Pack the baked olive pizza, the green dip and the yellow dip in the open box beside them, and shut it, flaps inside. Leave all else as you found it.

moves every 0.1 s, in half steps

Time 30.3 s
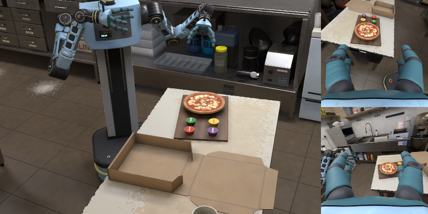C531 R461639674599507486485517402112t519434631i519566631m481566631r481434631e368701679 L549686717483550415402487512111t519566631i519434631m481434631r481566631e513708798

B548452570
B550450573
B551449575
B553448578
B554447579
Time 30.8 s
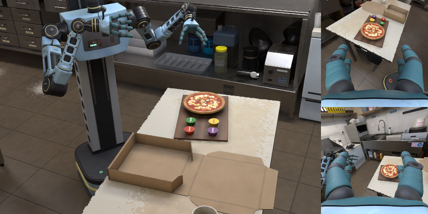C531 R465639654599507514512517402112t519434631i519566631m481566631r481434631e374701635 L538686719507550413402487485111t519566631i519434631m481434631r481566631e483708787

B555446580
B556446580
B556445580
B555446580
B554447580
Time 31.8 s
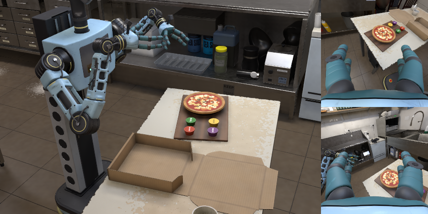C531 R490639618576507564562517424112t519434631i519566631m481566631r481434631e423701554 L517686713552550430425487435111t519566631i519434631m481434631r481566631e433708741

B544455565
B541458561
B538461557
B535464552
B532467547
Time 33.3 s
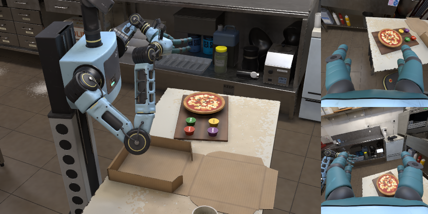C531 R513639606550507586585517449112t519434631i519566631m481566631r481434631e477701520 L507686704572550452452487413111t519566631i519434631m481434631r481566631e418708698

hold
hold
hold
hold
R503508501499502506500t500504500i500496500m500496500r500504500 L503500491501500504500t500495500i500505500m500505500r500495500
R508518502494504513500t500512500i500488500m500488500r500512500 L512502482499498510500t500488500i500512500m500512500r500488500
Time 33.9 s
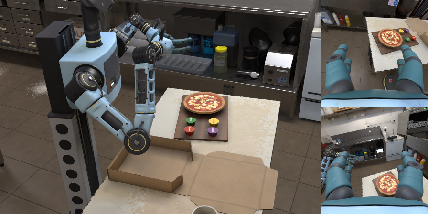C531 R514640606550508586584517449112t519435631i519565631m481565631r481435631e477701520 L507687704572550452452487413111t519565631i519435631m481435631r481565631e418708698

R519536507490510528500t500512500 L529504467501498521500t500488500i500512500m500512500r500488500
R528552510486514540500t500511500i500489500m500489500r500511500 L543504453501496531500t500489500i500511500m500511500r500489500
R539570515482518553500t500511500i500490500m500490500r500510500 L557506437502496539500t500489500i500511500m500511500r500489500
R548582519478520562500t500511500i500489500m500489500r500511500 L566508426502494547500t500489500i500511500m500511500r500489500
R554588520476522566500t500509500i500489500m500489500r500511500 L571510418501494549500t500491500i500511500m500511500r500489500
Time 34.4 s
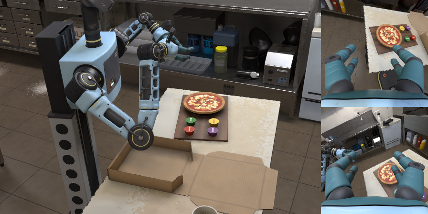C531 R520651609552529580573534440077t519455631i519548632m481548632r481452632e480698523 L515688695561564454457478412076t519545631i519453631m481453631r481547631e423700710

R555592519476524569500t500504500i500497500m500497500r500503500 L570510414501494552500i500509500m500509500r500491500
R554592520474524570500t500503500i500496500m500496500r500504500 L572510412501494552500i500503500m500503500r500497500
R554592520474524570500t500503500i500496500m500496500r500504500 L572510412501494552500t500492499i500510499m500510499r500490499
R554592520474524570500t500511499i500483499m500483499r500517499 L573512414501494552500t500499500i500500499m500500499r500500499
R555594522474524570500t500503500i500496500m500496500r500504500 L573512414502492551500i500499500m500499500r500501500
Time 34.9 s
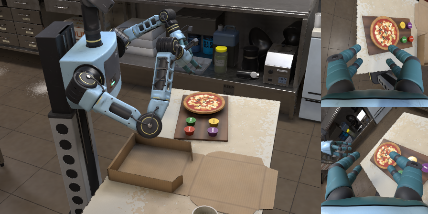C531 R531670613541565564541550424059t519463631i519538632m481538632r481462632e487692532 L530691678535582456471465411057t519537631i519464631m481464631r481536631e446679727

R555594522474524570500t500497500i500502500m500502500r500498500 L574512416502492551500
R555594522476524569500i500507500m500507500r500493500 L572512417502492551500t500502500
R551588519477522563500 L568510422500494548500
R546578515480520556500 L562508431501494542500e626384444
R535560513483516544500 L549506444500494533500e600422444
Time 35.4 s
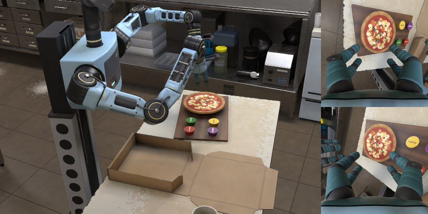C531 R542689617513587547506547412063t519460631i519540631m481540631r481460631e492684544 L543694663506590458488459410063t519540631i519460631m481460631r481540631e473649724

R523542509489512531500 L535504458500496522500e569450455
R512524504494508516500 L519502474499498513500e541474471
R504510502497504507500 L507498486
hold
hold
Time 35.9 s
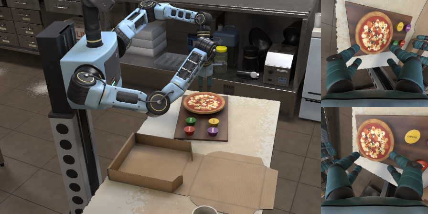C531 R545695618503591542494542410064t519460631i519540631m481540631r481460631e493681549 L548695657497591458494458410063t519540631i519460631m481460631r481540631e482643718

hold
hold
hold
L496498498
R495498496 L495498496
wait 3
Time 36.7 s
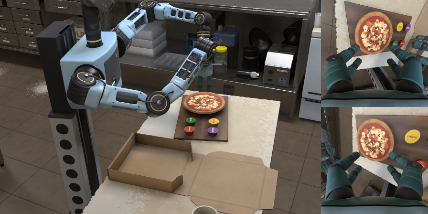C531 R545695618503591542494542410064t519460631i519540631m481540631r481460631e493681549 L548695657497591458494458410063t519540631i519460631m481460631r481540631e482643718

hold
R498502497 L497502499
R496516498e502512499 L497514499e502518499
R496536498e502530499 L496534498e502534499
R497554499e500548500 L496554498e502550499
R499562498e498556501 L499562498e502554499
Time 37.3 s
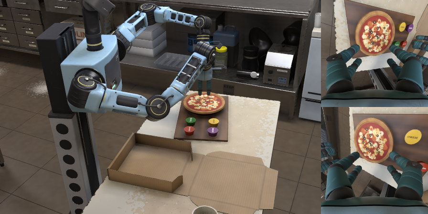C531 R545701618503591542494542410064t519460631i519540631m481540631r481460631e493685549 L548701657497591458494458410063t519540631i519460631m481460631r481540631e482647718

R499558498e499554503 L499558498e502554499
R499552498e501552502 L497552499e502552499
R496540498e504546502 L496540498e501552497
R496526498
hold
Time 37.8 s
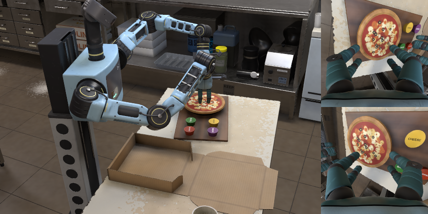C531 R545710618503591542494542410064t519460631i519540631m481540631r481460631e493695549 L548710657497591458494458410063t519540631i519460631m481460631r481540631e482657718

hold
L497500499
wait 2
R499502498 L499502498
R499512498 L499512498
R499528498 L499530498e504494495
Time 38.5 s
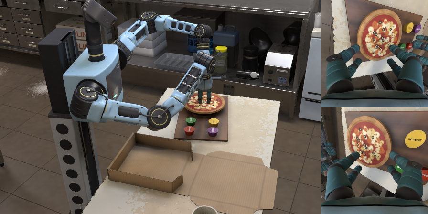C531 R545710618503591542494542410064t519460631i519540631m481540631r481460631e493696549 L548710657497591458494458410063t519540631i519460631m481460631r481540631e482658718

R500554500 L499554498
R502576499501500502500 L501576497
R501588502 L499586496e517500489
R501586502 L501588494e520498487
R500570507 L499570491e519492485
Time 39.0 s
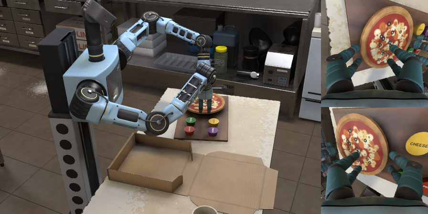C531 R546724618502590543494543410064t519460631i519540631m481540631r481460631e490702548 L548724656497591458494458410063t519540631i519460631m481460631r481540631e485658717

R499552510 L497552488e519492485
R497530514 L495530484
R497516517 L495516482
R498506516 L497506481
R500502514 L498500482
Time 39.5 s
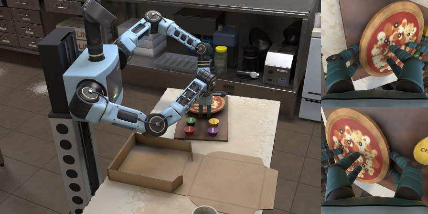C531 R546731621502591542494543410064t519460631i519540631m481540631r481460631e489704550 L548731654497591458494458410063t519540631i519460631m481460631r481540631e487656714

R499500510 L497498485
R498498508
L496498493
hold
Ri500498500m500498500
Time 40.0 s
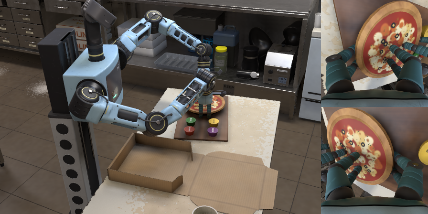C531 R546731623502591542494542410066t519460631i519542631m481542631r481460631e489704551 L548731652497591458494458410065t519540631i519458631m481458631r481540631e488656714

Rm500497500 Li500502500m500502500
Ri500497500 Li500503500
Rm500496500 Lm500503500
R498496501i500496500 L498498497
R498492501m500495500 L498494497i500504500
R498484501 L498484497m500504500
R497472499i500495500 L498470497
R496458501m500494500 L496456498i500505500
R496444501 L495444496m500505500
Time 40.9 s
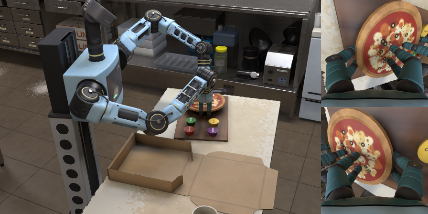C531 R546728623502591542494542410064t519460631i519541631m481541631r481460631e490703551 L548728652497591458494458410065t519540631i519459631m481459631r481540631e487655714

R496442501 L498444497
R497450499m500495500 L498450497
R497464499500500500500m500495500 L498464497i500505500
R498478501i500496499m500495499 L498478497
Lm500505500
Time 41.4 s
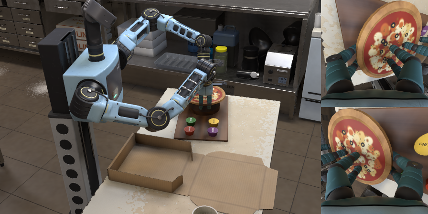C531 R546720622502591542494542410063t519460631i519540631m481540631r481460631e492699552 L548720652497591458494458410064t519540631i519460631m481460631r481540631e485653714

hold
Ri500497500 Li500505500
Rm500496500
R496496501 L496496498
R491494501 L492492498500498500500
R484490505500498500500 L484488501
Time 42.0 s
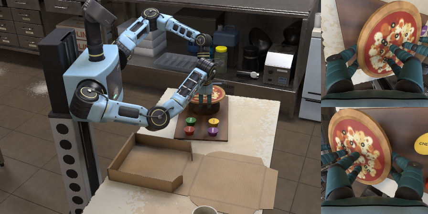C531 R546719623502591542494542410063t519460631i519539631m481539630r481460631e492698552 L548719652497591458494458410063t519540631i519461631m481461631r481540631e485653715

R475484509500494500500i500498501m500497501 L468484506500494500500
R464480514500490500500 L454480511500490500500
R453478519500486500500e502496496 L439478516500486500500m500503500
R443480523500482500500e502494489 L425480520500482500500
R437484524500480500500e503494491 L418484520500480500500i500503500
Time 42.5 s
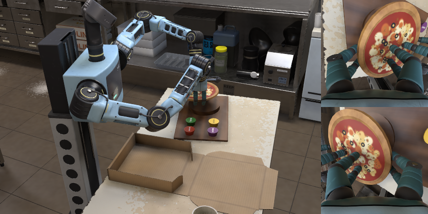C531 R538716626499591542501542409063t519460631i519540631m481540631r481460631e492698552 L538716655501591458502458409062t519540631i519461631m481461631r481540631e476658721

R437486524500478500500 L414488518500480500500
R440490522501478502500i500498500m500497500e501498497 L417492516500482500500i500502499m500502499
R447492521501480502500e504490495 L428494514501482502500
R458494516501484502500 L443494511501486502500
R469496511 L459496507501490502500i500502500m500502500
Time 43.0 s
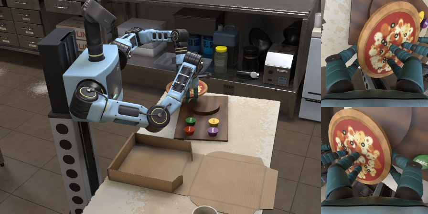C531 R528714630494591541512542410063t519460631i519540631m481540631r481460631e492698550 L524714659507590458513457410063t519540631i519461630m481460630r481540631e462681728

R480498506501494502500 L474496505501494502500m500502500
L487498502
Rm500498500
Lm500502501
Ri500499500 Li500502501
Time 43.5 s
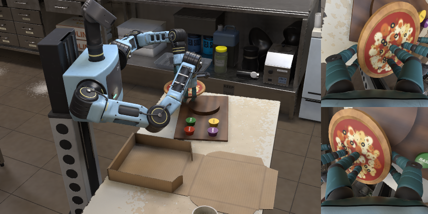C531 R527714631493591542514542410063t519460631i519540631m481540631r481460631e492698550 L522714659507591458515458411063t519540631i519460631m481460631r481540631e460686727

Ri500499500
Ri500499499m500498499 Li500501501
Lm500502500e504522495
Li500502500e510542489
Le514566481
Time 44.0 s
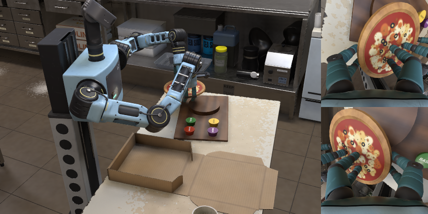C531 R527714631493591542514542410063t519460631i519540631m481539631r481460631e492697550 L522714660507591458515458411064t519540631i519460632m481460631r481540631e461688727

Le519578474
Rm500499500 Le525584465
Li500501499e525580462
Lm500501500
Rm500499501
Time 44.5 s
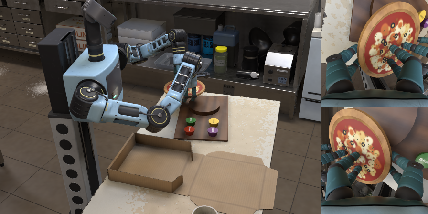C531 R527714631493591542514542410063t519460631i519540631m481540631r481460631e492698550 L522714660507591458515458411064t519540631i519460631m481460631r481540631e465703721

hold
Ri500500501
hold
hold
hold
R496496491 L496496491
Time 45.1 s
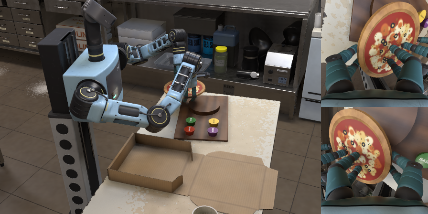C531 R527714631493591542514542410064t519460631i519541631m481541631r481460631e492698550 L522714659507591458515458411064t519540631i519460631m481460631r481540631e465704720

R494496480 L494496480e505480508
R490494463i500498500 L492492462500502500500e512460514
R487492447500502500500 L489492447i500501501e520450516
R484490432500504500500 L487490432500504500500m500501499e533454507
R482488421 L485488422
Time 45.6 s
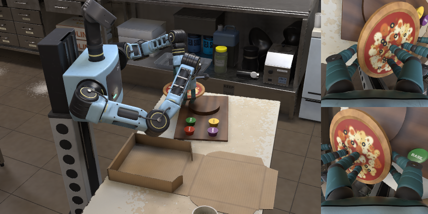C531 R525713624493591542513542410064t519460631i519541631m481541631r481460631e492700545 L521714652506591459514458410064t519540631i519459631m481459631r481540631e468697722

R481488412500504500500i500498499m500497499e489514428 L484486413499504498500
R478490404e488502412 L482486407m500502500
R475490397e486486394 L478488397
R476490389498498501500e480480389 L474488390
R474488383m500499500e473470382 L471488383500498500500i500502499
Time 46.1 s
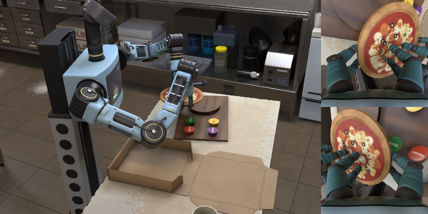C531 R521711605495590542512543410064t519460631i519540631m481539631r481460631e489701527 L518712634506591459512458410064t519540631i519459632m481460631r481540631e482699715

R473490379498496501500e464476390 L469488379500496500500
R471490378499494503500e455482395 L466490379499494498500e588508409
R469492379499492503500e447478396 L462492379499494498500e580498407
R466494382499490503500e441478402 L457494380499492498500e574492404
R465496384498490501500 L454496382497490499500e568482403
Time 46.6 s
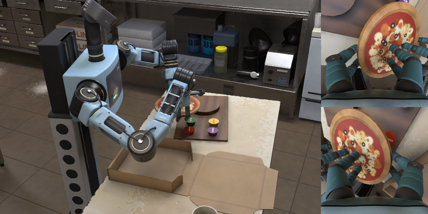C531 R516710582493590542515543411064t519460631i519540631m481540631r481460631e480696505 L511710611507591459516459410064t519540631i519460631m481460631r481540631e499702696

R463500385498488501500i500499501 L450498382497490499500e562480397
R462502386498486501500m500499501 L447500386498488501500m500502501
R460502388498486501500 L444500386500488500500e550476386
R458502389498486501500 L446502387500486500500i500502501e542468384
R459504390498486501500i500498500m500498500 L444504389499486498500e531470382
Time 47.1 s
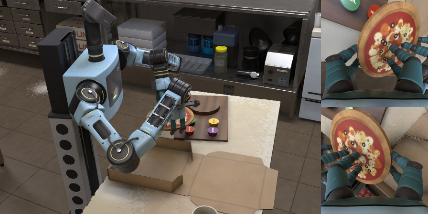C531 R509710560490591541522542412064t519460631i519541631m481541632r481460631e465695490 L502711587511591460523459412064t519540631i519460631m481460632r481540631e511698674

R458508391499484503500 L442508390497486499500e519478383
R457512394499484503500 L441512391497486499500e506486377
R454516396498482501500i500497500 L439514392497484499500i500502500
R453518399498484501500 L437516393497484499500
R453518399500484500500m500497500 L437518396499484498500m500503500
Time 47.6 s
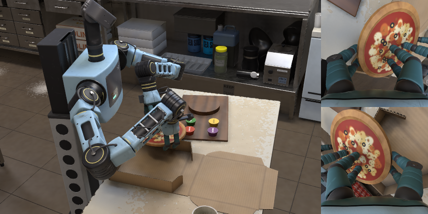C531 R501713539485591540531543415064t519460631i519541631m481541631r481460631e447690481 L491713565515591461532458415064t519540631i519460632m481460632r481540631e512694650

R456516407500484500500 L441518402499486498500m500503499
R459516415498486501500i500497499m500497499 L446516414497488499500i500502499e472482406
R468512433498488501500 L458512432497490499500e478476430
R475508452498492501500 L468508451497492499500e485476452
L481504472e491482472
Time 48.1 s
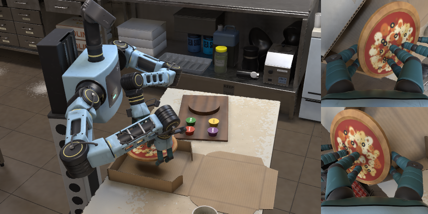C531 R494716523481590539539543418063t519460631i519539631m481539631r481460631e433682477 L481717548519591463539458418063t519540631i519460631m481461631r481540631e507690632

R491500487 Le496490486
Ri500499500 Lm500501500
hold
hold
R499504503 L499504503
R501514504i500500501m500499501 L501512504
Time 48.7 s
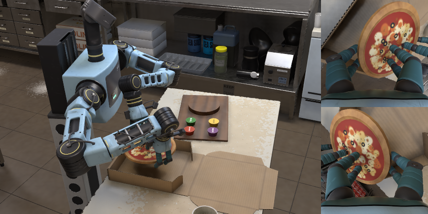C531 R493717521481590538539543419063t519460631i519539631m481539631r481460631e432681476 L480717547519591462540458419063t519540631i519461631m481461631r481540631e507689630

R501528504 L501526504i500501501m500501500
R499540506m500500501 L501540504m500500501
R498552504m500499500 L501552504m500500501
R498558504i500499500 L498558504i500501500
R499558503 L498558504m500501500
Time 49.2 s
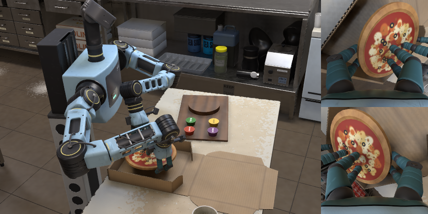C531 R493725521481590538539543419064t519460631i519540632m481540631r481460631e431682476 L480725547519591462540458419064t519540631i519460632m481460632r481540631e507692632

R499550503499500498500 L498552504501500502500m500501499
R500540500495500496500 L498542504504500502500
R499530498492500495500 L497530507508500505500
R501520497486500493500i500499499 L495520508512500507500
R502512496483500492500 L494512509514500507500
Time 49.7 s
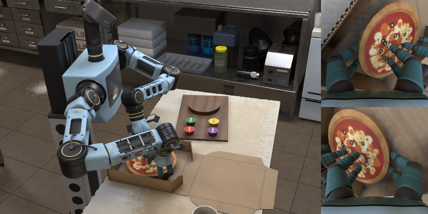C531 R493733521482592535540540417063t519460631i519540631m481540631r481460631e431683477 L480733548517592465541461417063t519540631i519460631m481460631r481540631e506695633

R502508496482500490500 L497508509518500510500
R501508494479500490500m500501500 L497508509520500509500
R501506494481500489500 L495508508520500509500i500498500
R501506497482500490500i500502500m500503500 L495506508517500508500
R501504497487500494500m500504500 L496504505514500507500i500496500m500498501
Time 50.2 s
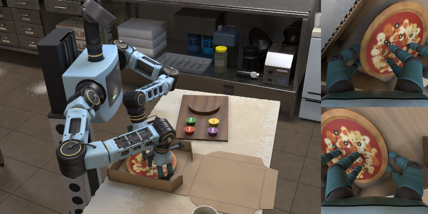C531 R494735519489597523542525413062t519460631i519538630m481537631r481460631e430683476 L479735549512597477542475413061t519540631i519463631m481462631r481540631e505695630

R500504500491500497500i500503501m500505500 L498504504i500495500
Rm500505500 Lm500497501
Rm500505500 Li500496500
Ri500504500 L498502501500500500500i500496500m500496500
Rm500504500
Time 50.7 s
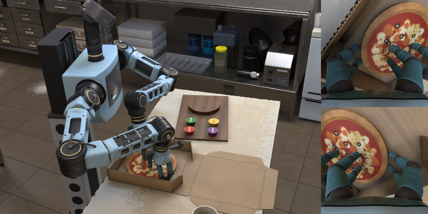C531 R494735519490598518542521412062t519460631i519538631m481540631r481460631e430683476 L479735550509598482543480412063t519540631i519460631m481462631r481540631e504694629

Lm500495500
Ri500505501 Lm500495500
R500496500 L499496503m500495500
R500486500 L499488503i500497500m500495500
R498470501500500500500i500505500m500501500 L499470503m500495500
R499448503i500502500m500498501 L499448503i500501500m500499500
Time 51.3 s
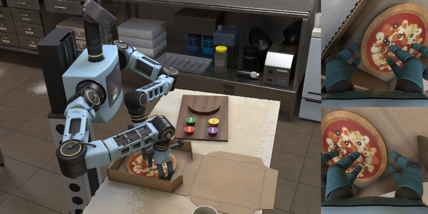C531 R494733519490598519542521412066t519460631i519543632m481543631r481460631e430682476 L479733550509598482543480412066t519540631i519458631m481457631r481540631e505694628

R499430506i500499500m500497501 L501428504499502498500i500502500m500502500e512446492
R503416508501498497500i500497500m500498500 L509416506499506496500m500503500e518422498
R512418518504496495500 L523418514501514490500e524414511
R524428530506492491500 L544428524501524483500e525424524
R537450545507490486500e549530509 L569450536500538474500
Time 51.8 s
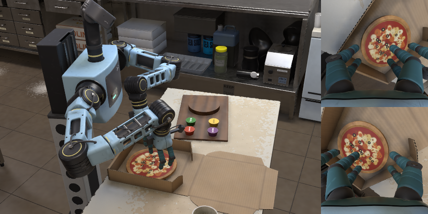C531 R497718521493598520545521413064t519460631i519540632m481540631r481460631e434683477 L483718552514597481534477409064t519540631i519459631m481459631r481540631e508681629

R551470560510486482500 L591470548499552465500
R559486572511484476500 L608486556499560458500
R565496577512484475500 L617496562499564455500
R566498579513484472500 L619500565500566452500
R566500579515484471500 L621500564500568452500
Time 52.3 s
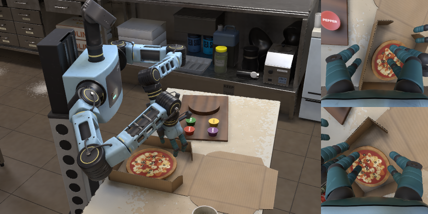C531 R509716535506596527557519420064t519460631i519540632m481540631r481460631e446690480 L506716562530590470487472405064t519540631i519459631m481459631r481540631e515675647

R565500577515482471500 L621502564500568452500e510512632
R565500577515482471500 L621502564500568452500e499520634
R566500579513482472500 L622502566500566452500
R566500579513484472500 L622502566500566452500
R564502575513484472500 L618502564498564453500
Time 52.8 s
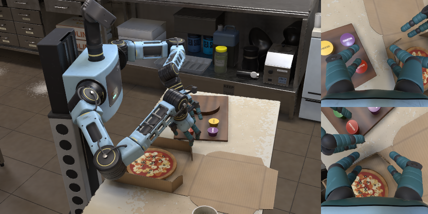C531 R523716550519591537569515430064t519460631i519540632m481540631r481460631e456696486 L530716574539579453439484422064t519540631i519459631m481460631r481540631e515677673

R560502570514486474500 L611500561498562456500
R551502560512486478500 L593500551498552463500
R540502546508490483500 L572500541498540471500
R524500530506494487500 L548500526499526479500
hold
